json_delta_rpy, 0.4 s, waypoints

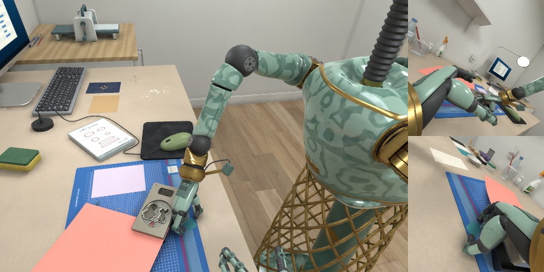R 434 26 -1, -15 19 -97, 77 63 0, 22, tips 14 16 90, 14 63 91, 5 36 63. L 362 200 138, -2 -100 -8, -99 4 -16, 81, tips 13 10 103, 18 -89 104, 3 -89 105. Camera 525 432 568, -22 -78 -58, -97 23 5

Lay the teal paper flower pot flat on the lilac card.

{"right": {"position": {"x": -0.3, "y": -0.3, "z": -2.4}, "rotation": {"roll": -0.1, "pitch": 0.1, "yaw": 0.0}, "grip": 0.20, "thumb": {"thumb_x": 0.0, "thumb_y": 4.0, "thumb_z": 1.0}, "index": {"index_x": -0.1, "index_y": -4.0, "index_z": 1.0}, "middle": {"middle_x": 0.0, "middle_y": 0.0, "middle_z": 0.1}}, "left": {"position": {"x": 0.5, "y": -0.2, "z": -0.3}, "rotation": {"roll": 0.1, "pitch": 0.0, "yaw": 0.0}}}
